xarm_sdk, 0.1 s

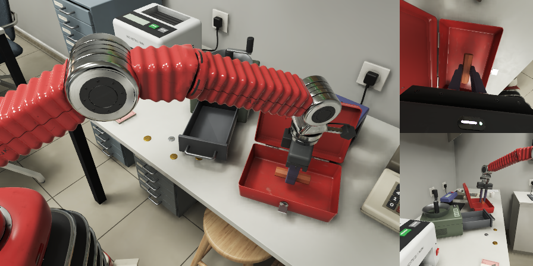R 166 -752 817, 12 -5 -99, -90 41 -13, 23. Camera -362 -480 1479, 73 -4 -68, -6 -100 0
arm.set_servo_cartesian([166.3, -752.4, 816.5, -172.3, 0.2, -114.3])
arm.set_gripper_position(155)

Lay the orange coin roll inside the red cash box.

arm.set_servo_cartesian([170.3, -754.2, 788.9, -172.2, 0.1, -114.3])
arm.set_gripper_position(1)
